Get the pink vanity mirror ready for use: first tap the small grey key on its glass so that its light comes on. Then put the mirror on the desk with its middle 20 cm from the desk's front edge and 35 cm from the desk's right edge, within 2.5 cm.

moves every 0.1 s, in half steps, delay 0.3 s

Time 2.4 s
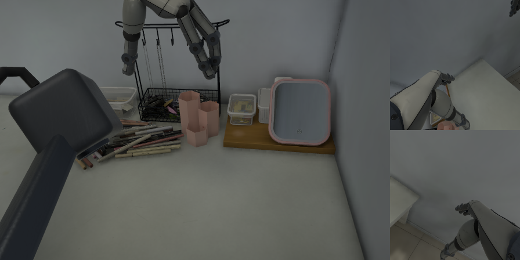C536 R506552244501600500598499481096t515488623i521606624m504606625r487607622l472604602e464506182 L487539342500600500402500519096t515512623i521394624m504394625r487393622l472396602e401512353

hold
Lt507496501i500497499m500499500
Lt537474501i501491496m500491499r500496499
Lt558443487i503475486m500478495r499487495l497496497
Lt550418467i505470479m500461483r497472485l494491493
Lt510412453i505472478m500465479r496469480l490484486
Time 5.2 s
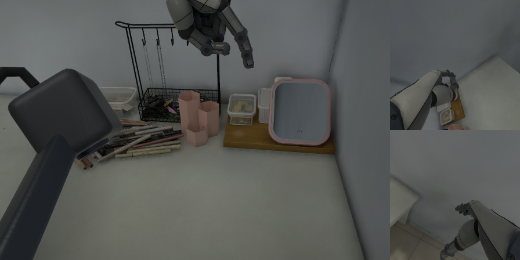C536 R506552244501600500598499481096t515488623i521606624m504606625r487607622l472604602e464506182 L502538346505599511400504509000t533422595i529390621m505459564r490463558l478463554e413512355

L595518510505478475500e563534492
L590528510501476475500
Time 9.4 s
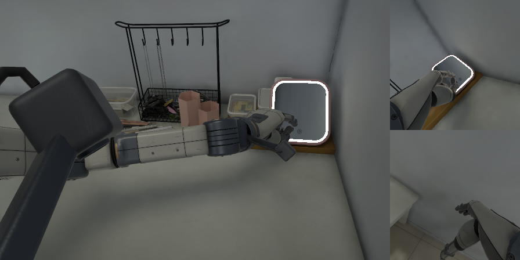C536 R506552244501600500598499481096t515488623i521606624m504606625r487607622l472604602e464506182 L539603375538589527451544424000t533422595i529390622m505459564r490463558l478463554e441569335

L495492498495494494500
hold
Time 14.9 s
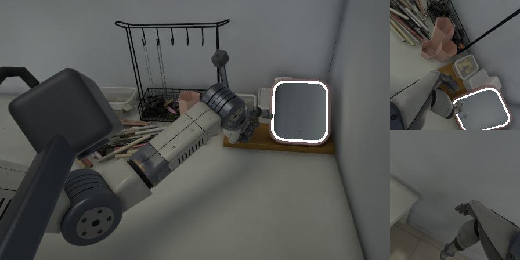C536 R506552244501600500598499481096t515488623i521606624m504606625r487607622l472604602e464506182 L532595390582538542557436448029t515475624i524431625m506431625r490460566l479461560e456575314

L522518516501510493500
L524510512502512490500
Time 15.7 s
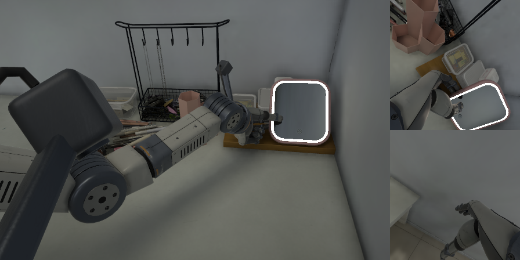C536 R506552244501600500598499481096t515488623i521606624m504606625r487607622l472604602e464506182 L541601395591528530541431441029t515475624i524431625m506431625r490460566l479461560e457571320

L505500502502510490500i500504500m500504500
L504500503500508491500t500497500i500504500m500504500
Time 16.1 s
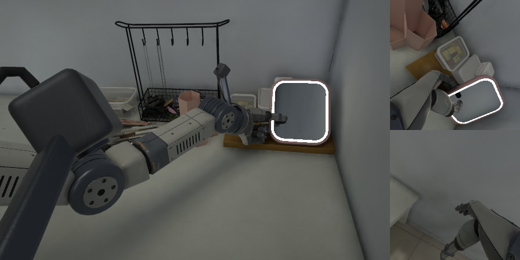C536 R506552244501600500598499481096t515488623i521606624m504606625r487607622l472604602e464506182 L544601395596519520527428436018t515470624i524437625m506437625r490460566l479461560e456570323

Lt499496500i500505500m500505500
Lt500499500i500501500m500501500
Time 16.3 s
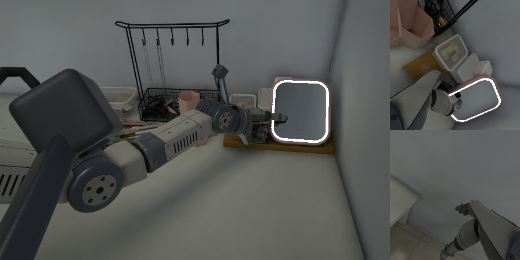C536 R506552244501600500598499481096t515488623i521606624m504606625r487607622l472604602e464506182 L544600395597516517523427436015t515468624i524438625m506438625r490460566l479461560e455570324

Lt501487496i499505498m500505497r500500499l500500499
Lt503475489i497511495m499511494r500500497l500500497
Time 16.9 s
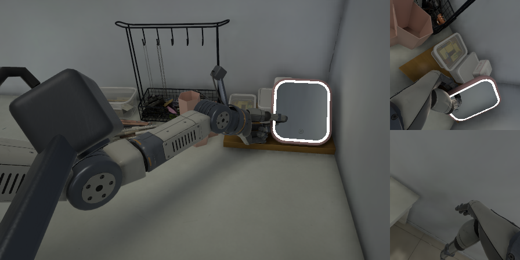C536 R506552244501600500598499481096t515488623i521606624m504606625r487607622l472604602e464506182 L545601395598514516521427435007t515463624i523442625m506442625r490460564l479461558e455570324

Lr500500497l501499498
Lr500500497l500500498
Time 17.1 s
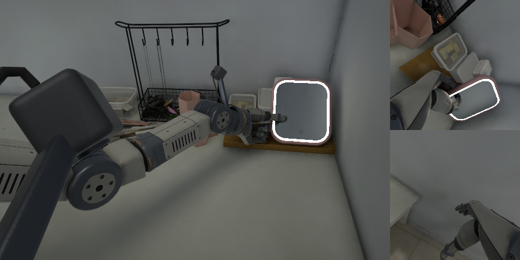C536 R506552244501600500598499481096t515488623i521606624m504606625r487607622l472604602e464506182 L545600395598514516521427435006t515463624i524442625m507442625r490460563l479461557e455570324

L501498497500502500500
L500494496500504500500r499499498l500500498
L500488491500508500500
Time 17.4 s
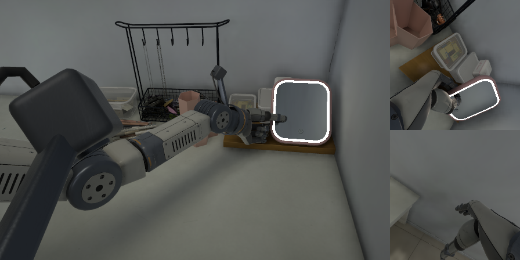C536 R506552244501600500598499481096t515488623i521606624m504606625r487607622l472604602e464506182 L545600395598514515521427435006t515463624i523442625m506442625r491460560l479460555e455570324

L499484485500512500500
L497478477500514500500r500499499l500499499
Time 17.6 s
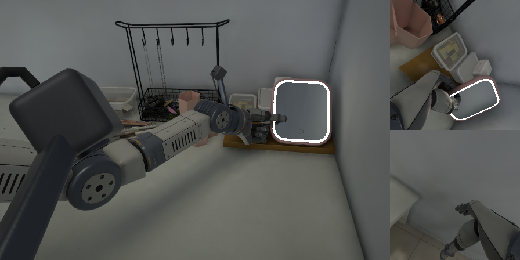C536 R506552244501600500598499481096t515488623i521606624m504606625r487607622l472604602e464506182 L545600395598514515520427435006t515463624i523442625m506442625r491460559l479460553e455570324

L495470469500516500500
L491466460500518500500
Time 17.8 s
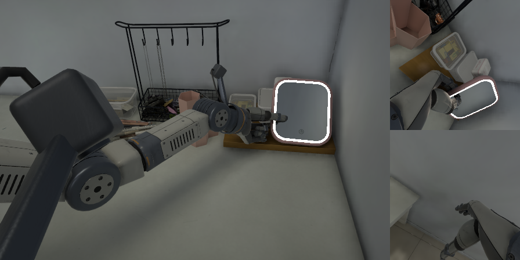C536 R506552244501600500598499481096t515488623i521606624m504606625r487607622l472604602e464506182 L545599394598514512518427435006t515463624i523443625m506443625r490459558l479460552e454570325

L486466451500518500500t504469485m500513494r500499499l500499499e462524497
L478470444499514498500e456530489
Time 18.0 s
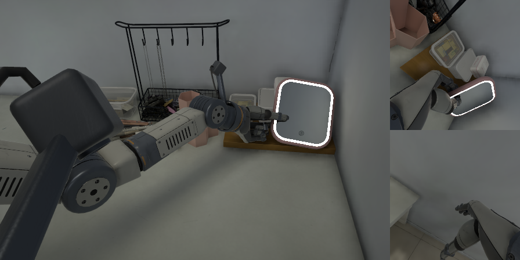C536 R506552244501600500598499481096t515488623i521606624m504606625r487607622l472604602e464506182 L545597391599514507515427434005t515464624i523443625m506443624r490459557l479460552e452572325

L470476437501512497500
L463482436501510497500
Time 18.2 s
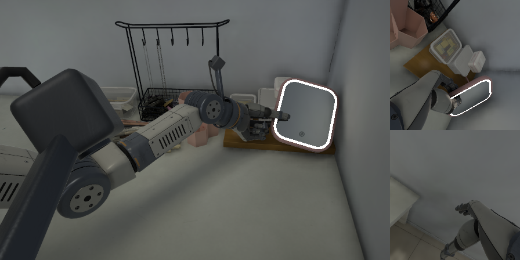C536 R506552244501600500598499481096t515488623i521606624m504606625r487607622l472604602e464506182 L544593387599515500511427433005t516464624i523443625m506445624r490458557l478459552e449574324

L464486442499508498500
L474490457499506498500t502468484m498511495r500499499
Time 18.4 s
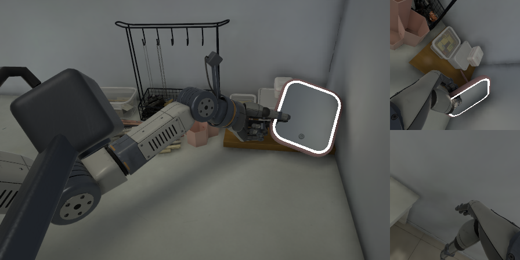C536 R506552244501600500598499481096t515488623i521606624m504606625r487607622l472604602e464506182 L541590381599515495508427433005t516464624i523443625m507445623r490458556l478458551e444577323

L484494472501504497500
L491496487
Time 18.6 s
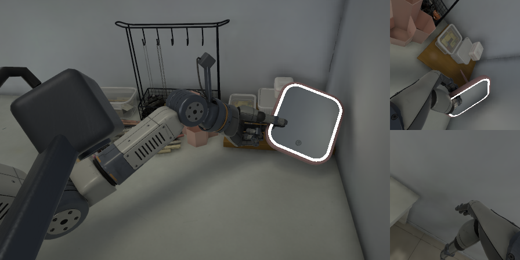C536 R506552244501600500598499481096t515488623i521606624m504606625r487607622l472604602e464506182 L537588373599515491505427432005t517464624i523443625m507445623r490458556l478458551e439581320

hold
hold
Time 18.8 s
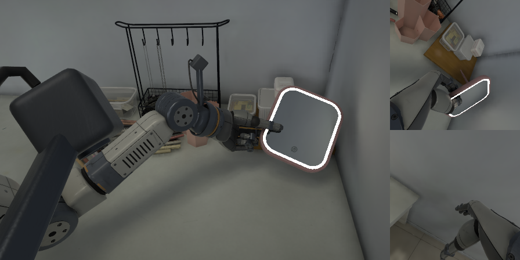C536 R506552244501600500598499481096t515488623i521606624m504606625r487607622l472604602e464506182 L534587368598515489504427432005t517464624i523443625m507445623r490458556l478458551e436584317

hold
L487500496500502500500
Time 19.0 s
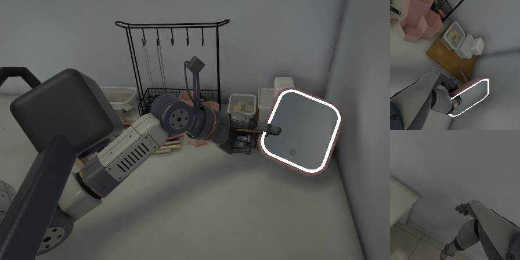C536 R506552244501600500598499481096t515488623i521606624m504606625r487607622l472604602e464506182 L533587366598514488503427432005t516464624i523443625m507445623r490457555l478458551e434585316

L470500490
L447500484499504498500t502468484m499510495
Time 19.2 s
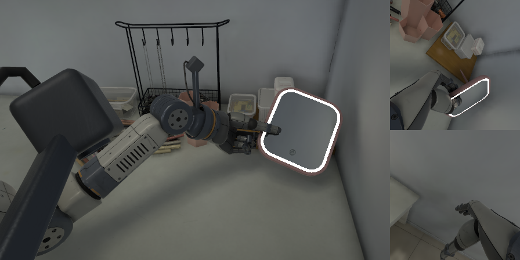C536 R506552244501600500598499481096t515488623i521606624m504606625r487607622l472604602e464506182 L533587366598514488503427432005t516464624i523443625m507445623r490457555l478458551e434585316

L428498478501506497500e429514489
L412500473500506500500e413512484
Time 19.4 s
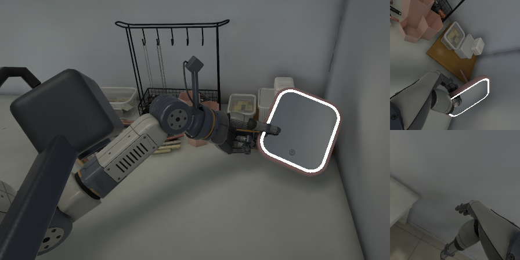C536 R506552244501600500598499481096t515488623i521606624m504606625r487607622l472604602e464506182 L532587366598514488502427432005t516464624i523443625m507445623r490457555l478458551e433585316

L402502471500506500500
L402500471499508498500
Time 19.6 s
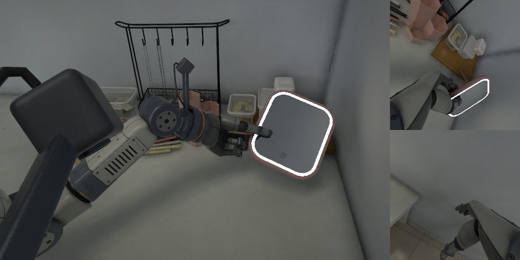C536 R506552244501600500598499481096t515488623i521606624m504606625r487607622l472604602e464506182 L526587364598514487502427432005t516464624i523443625m506445623r490457555l478458551e428586315

L401500469499508498500
L404502470501508497500t501468484m499510496
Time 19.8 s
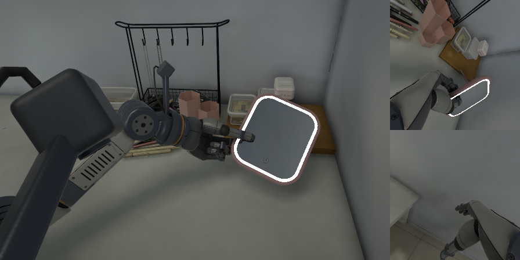C536 R506552244501600500598499481096t515488623i521606624m504606625r487607622l472604602e464506182 L516587361598515485500427432005t516464624i523443625m506445623r490457555l478458551e419588313

L407504471
L415510474500504500500
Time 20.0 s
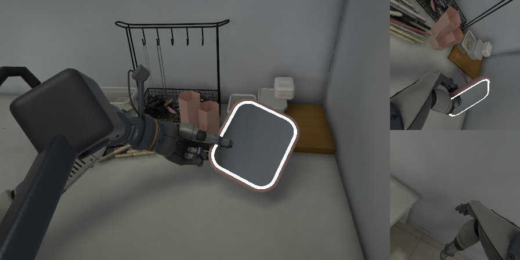C536 R506552244501600500598499481096t515488623i521606624m504606625r487607622l472604602e464506182 L506587358597515482499427432005t516464624i523443625m506445623r490457555l478458551e409588310

L421516477500504500500e416464467
L431520479e410450478
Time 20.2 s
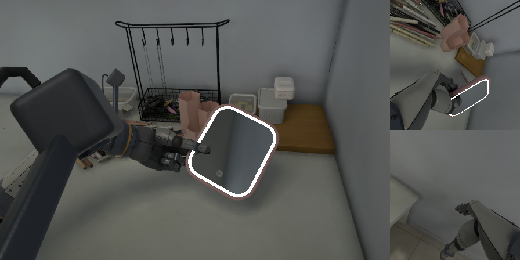C536 R506552244501600500598499481096t515488623i521606624m504606625r487607622l472604602e464506182 L495588354597514480497427432005t516464624i523443625m506445623r490457555l478458551e399587305

L439522482e420444484
L452524486e438450489
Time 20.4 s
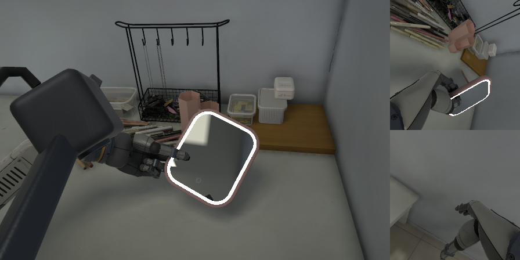C536 R506552244501600500598499481096t515488623i521606624m504606625r487607622l472604602e464506182 L485588351597515479496427432005t515464624i523443625m506444624r490457555l478458551e390585300

L463524490e454460494
L478524493e473472500
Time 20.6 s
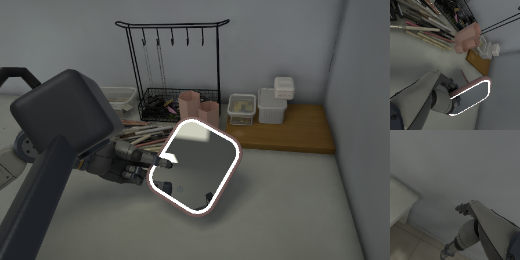C536 R506552244501600500598499481096t515488623i521606624m504606625r487607622l472604602e464506182 L477591349596515478496427432005t515464624i523443625m506444624r490457555l478458551e380580297

L489522497e487484505
L496522497e493490508
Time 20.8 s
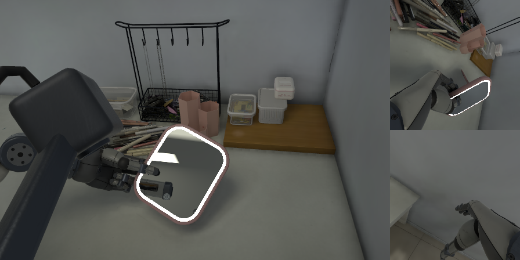C536 R506552244501600500598499481096t515488623i521606624m504606625r487607622l472604602e464506182 L471594347596514478495427432005t515464624i523443625m506444624r490457555l478458551e371572296

L497522499e496492509
L498520501e496492509
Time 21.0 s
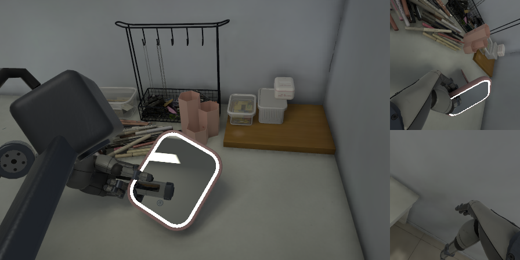C536 R506552244501600500598499481096t515488623i521606624m504606625r487607622l472604602e464506182 L469596347597514478495427432005t515464624i523443625m506444624r490457555l478458551e370571296

L500518500e497492511
L499514498e495492512
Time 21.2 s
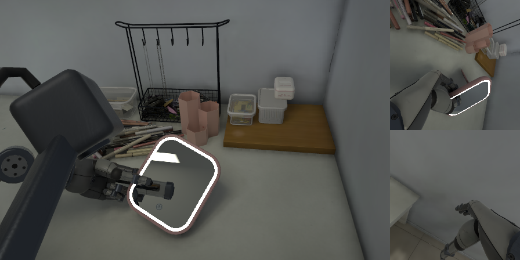C536 R506552244501600500598499481096t515488623i521606624m504606625r487607622l472604602e464506182 L469598346596514478495427432005t515464624i523443625m506444624r490457555l478458551e369570296

L499508498e495492512
hold
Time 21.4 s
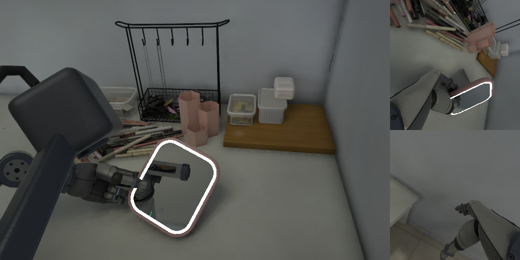C536 R506552244501600500598499481096t515488623i521606624m504606625r487607622l472604602e464506182 L468601347597514478495427432005t514464624i523444625m506444624r490457555l478458551e368569297

L500502500
hold
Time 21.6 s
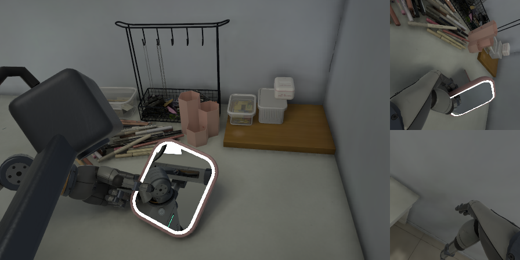C536 R506552244501600500598499481096t515488623i521606624m504606625r487607622l472604602e464506182 L468602346597514478495427432005t514464624i523443625m506443625r490457555l478458551e368568299

hold
L500502500
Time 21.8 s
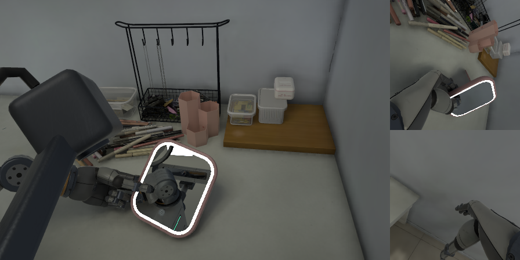C536 R506552244501600500598499481096t515488623i521606624m504606625r487607622l472604602e464506182 L468603346597514478495427432005t514464624i523443625m506443625r490457555l478458551e367567300

L500504500e497492511
L500508500
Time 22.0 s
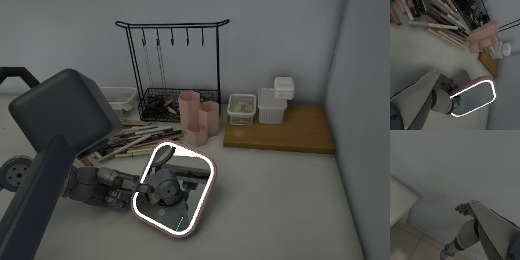C536 R506552244501600500598499481096t515488623i521606624m504606625r487607622l472604602e464506182 L468603346597514478495427432005t514464624i523443625m506443625r490457555l478458551e367567300

L500510500t502476490i499511495m499509496
L501510497t500492498i500504499m500503499
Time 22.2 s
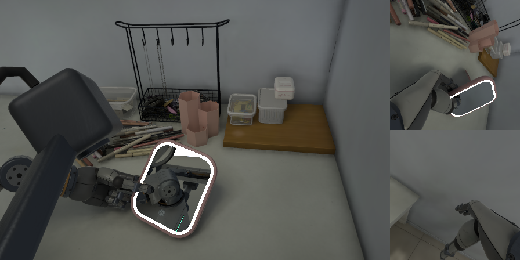C536 R506552244501600500598499481096t515488623i521606624m504606625r487607622l472604602e464506182 L468603346597514478495427432005t514464624i523443625m506443625r490457555l478458551e367567300

L502508499t500501500i500499500m500499500
L500504500t500503500i499498500m500497499
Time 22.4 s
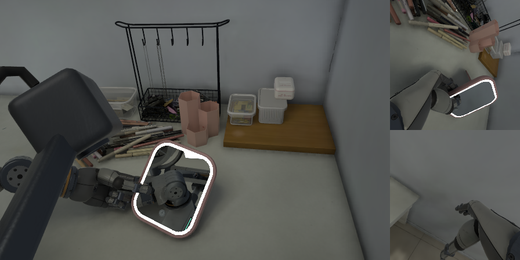C536 R506552244501600500598499481096t515488623i521606624m504606625r487607622l472604602e464506182 L468604347597514478495427432006t514463624i523443625m506443625r490457555l478458551e367566301

Lt500505499i500496499m500496499
Lt500515499i500487499m500485499r500502504l500502504
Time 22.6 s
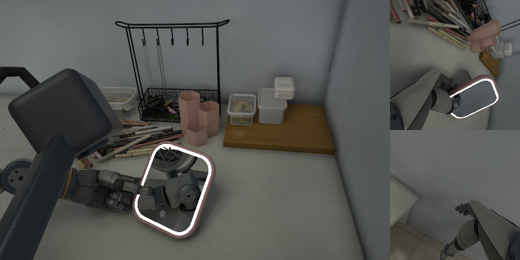C536 R506552244501600500598499481096t515488623i521606624m504606625r487607622l472604602e464506182 L468605346597514478495427432007t515464624i524442625m506442626r490457555l478458551e367567301

L499498498t500514500i500484499m500487500r500501503l500501503
L499496498t500509501i500490501m500492501r500502507l501502506
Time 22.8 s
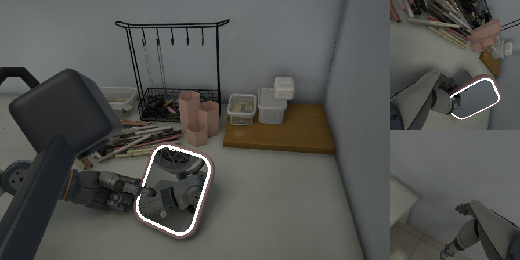C536 R506552244501600500598499481096t515488623i521606624m504606625r487607622l472604602e464506182 L468605346597514478495427432010t515466624i523441625m506440626r490457555l478458551e367567301

L497496499t500502501i500498501r500501504l501500503e494488510
L492496502500502500500l500500503
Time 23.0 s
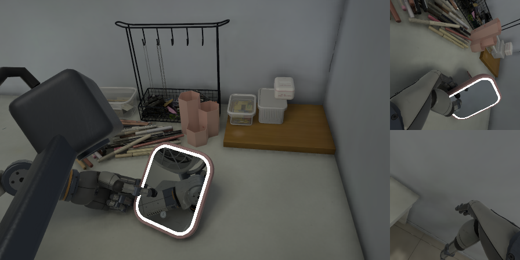C536 R506552244501600500598499481096t515488623i521606624m504606625r487607622l472604602e464506182 L468605346597514478495427432019t515470623i523437625m506436625r490458556l478459551e367567301

L487496505500504500500r500500502l500500502
L478496509500506500500
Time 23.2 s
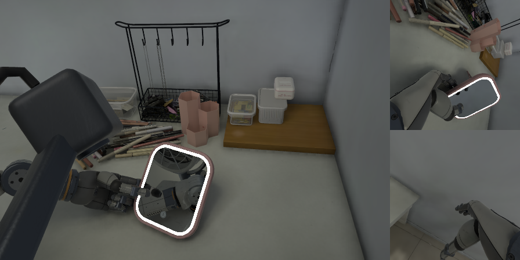C536 R506552244501600500598499481096t515488623i521606624m504606625r487607622l472604602e464506182 L468605346597514478495427432038t515480624i523426625m506427625r490459561l478460556e366566301

L469496518500508500500r500500502
L464488527500510500500r500500502l500500501e488472515
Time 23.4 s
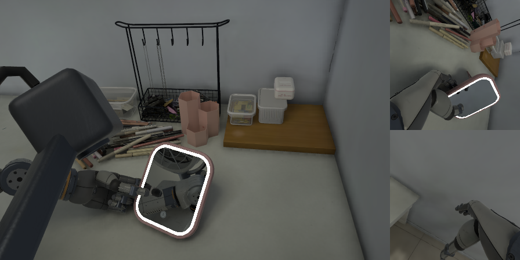C536 R506552244501600500598499481096t515488623i521606624m504606625r487607622l472604602e464506182 L467605346596514477495427432037t515479624i523427625m506427626r490459562l478460557e366564302

L467478532500512500500t500506500i500494500m500494500e496490505
L471464540500516500500t500512500i500488500m500488500e503502505
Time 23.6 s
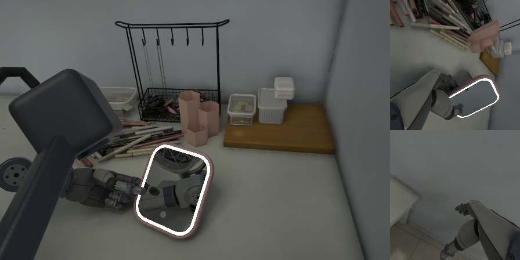C536 R506552244501600500598499481096t515488623i521606624m504606625r487607622l472604602e464506182 L465604347596514475493427432036t515479624i523428625m506428626r490459564l478460558e364561305

L476454546500518500500r500500501l501501501e511512512
L482452548500518500500m500494499e519518520
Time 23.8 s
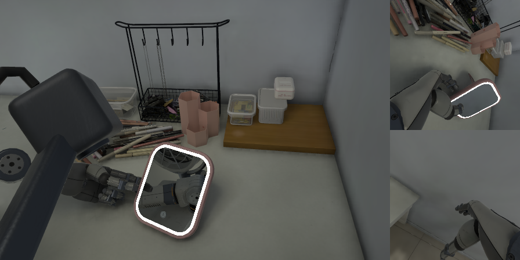C536 R506552244501600500598499481096t515488623i521606624m504606625r487607622l472604602e464506182 L461603350595514472491427433036t515479624i523428625m506428626r490459565l478460558e362557307

L484454544500518500500e523518527
L488464533500514500500e519512524
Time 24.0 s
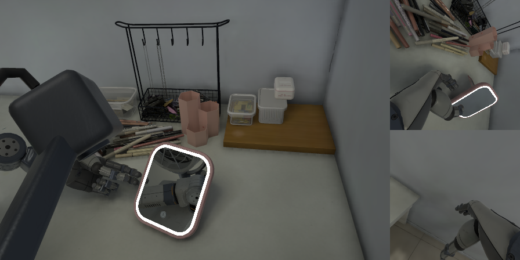C536 R506552244501600500598499481096t515488623i521606624m504606625r487607622l472604602e464506182 L458599354593514466487427433047t515484624i523422626m506422626r490459565l478460559e362557307

L492478520500508500500e511506517
L496490509e505502509
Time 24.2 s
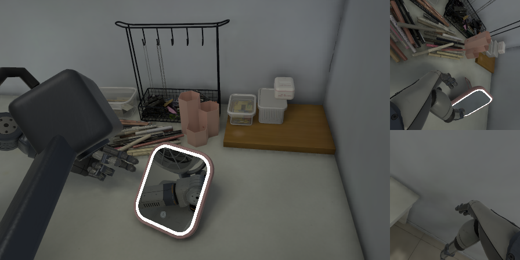C536 R506552244501600500598499481096t515488623i521606624m504606625r487607622l472604602e464506182 L455594359590515460483427434059t515490624i523416626m506416626r490460566l479461560e364559310

L499496503
hold
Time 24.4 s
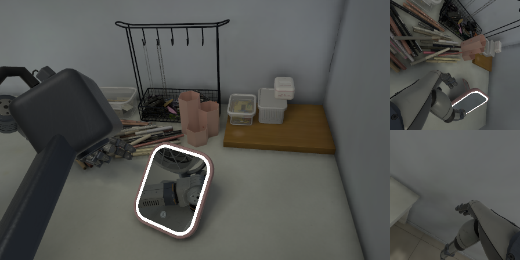C536 R506552244501600500598499481096t515488623i521606624m504606625r487607622l472604602e464506182 L454590363588515455479427435060t515491624i523416625m506416625r490460566l479461560e367561312

hold
hold
